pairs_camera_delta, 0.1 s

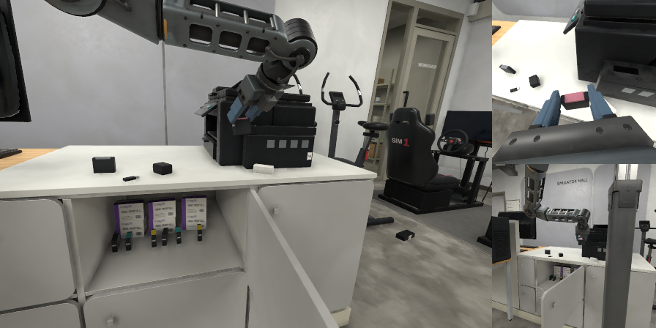R -12 -129 592, -48 45 75, 78 -18 61, 51. Camera 480, 5 -97 -24

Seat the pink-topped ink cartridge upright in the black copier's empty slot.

position x=+31 y=-23 z=+17 rotation rx=+2.2 ry=+7.1 rz=+5.1 grip=-3
